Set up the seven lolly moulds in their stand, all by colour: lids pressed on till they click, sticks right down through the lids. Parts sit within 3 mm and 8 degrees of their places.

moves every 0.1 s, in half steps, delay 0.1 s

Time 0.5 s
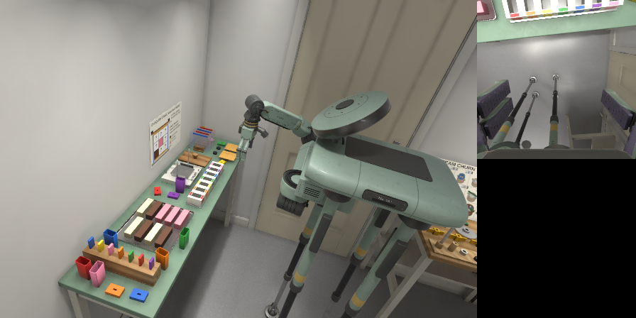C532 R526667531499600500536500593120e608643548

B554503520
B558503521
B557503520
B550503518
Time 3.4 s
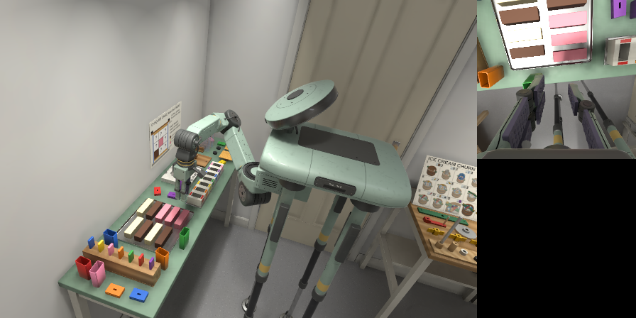C532 R467685465500600501537499593034e500639547

R474532401e392524428
R475532403498504502500e414510424
R476532401498506502500e412524416
R477532403e422524414
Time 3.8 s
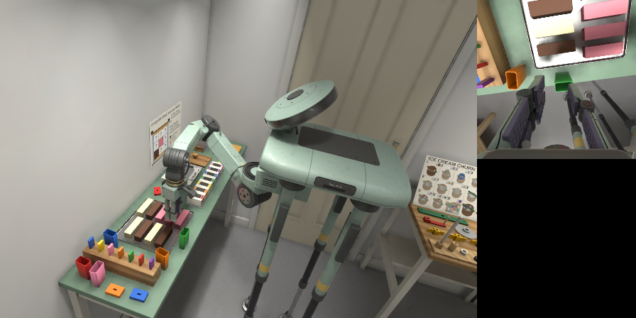C532 R462692444500600500540499591034e477642531

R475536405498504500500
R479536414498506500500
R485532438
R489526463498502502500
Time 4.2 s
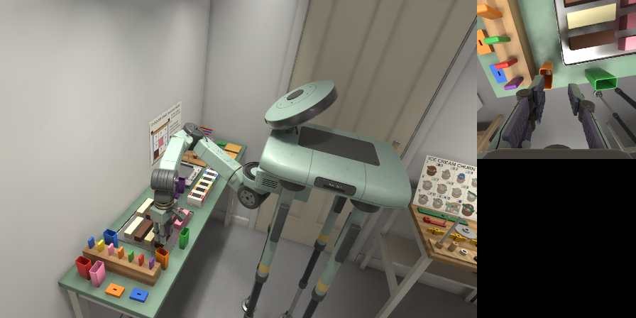C532 R457700423501600501544499590034e463645513

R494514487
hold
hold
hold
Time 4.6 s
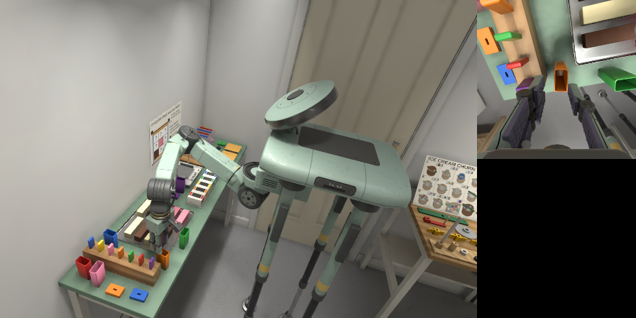C532 R456704418500600500545500589034e461646508

R500502500
R501514504
R503528508
R506546511
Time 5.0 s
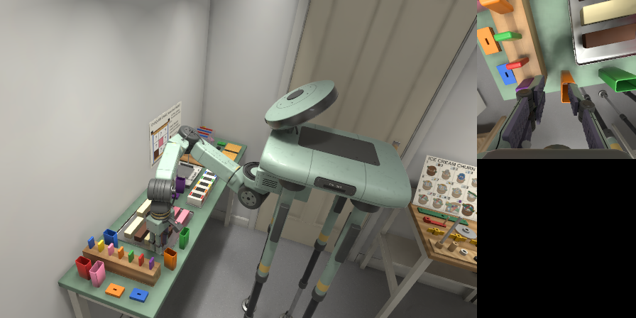C532 R456705419500600500545500589034e461647509

R506558509
R503552506
R500542502
R498544498500500500486
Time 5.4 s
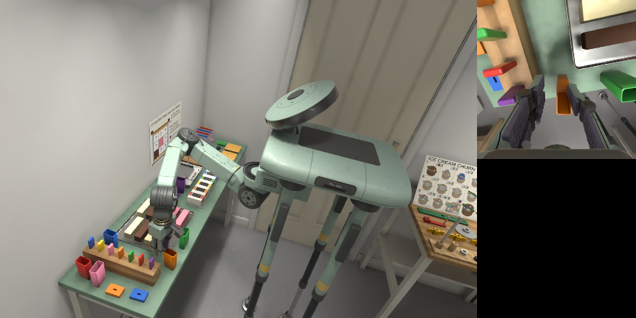C532 R457713421500600500545500589034e460650511

R497536494498500500500
R497526496
hold
hold
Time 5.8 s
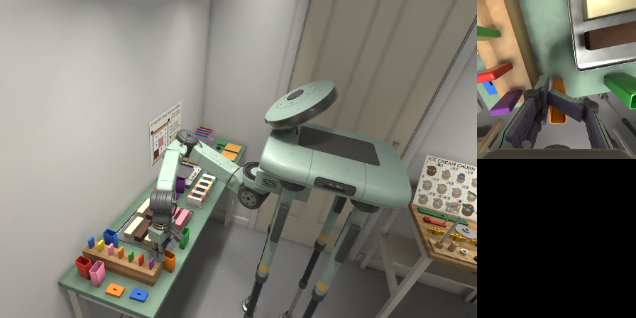C532 R457717420500600500545500589019e459652510

hold
hold
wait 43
R500498502
R500484502
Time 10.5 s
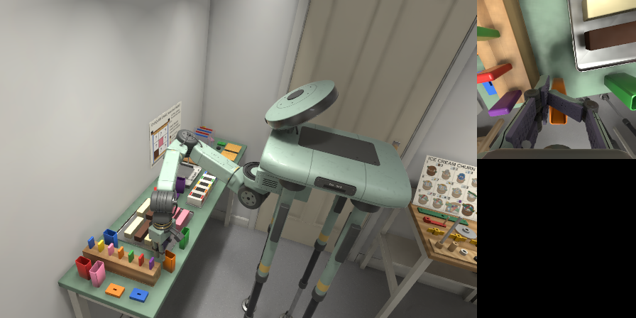C532 R457717420500600500545500589020e459652511

R501458506500498500500
R502428514500496500500
R505414530500494500500
R511420551
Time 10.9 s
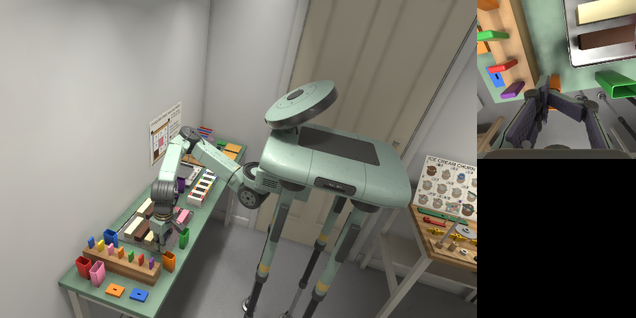C532 R457706423499600500543501590020e462649512

R514432571502494500500
R519456586502494498500
R521478596502494498500
R520494602
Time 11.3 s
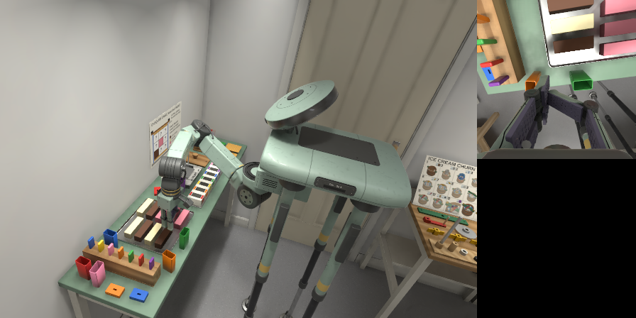C532 R461693439500600500539501592020e471645525

R520504602502496500500
R522506602502494500500e575534582
R522506602e597512578
R522506602502496498500e608506570
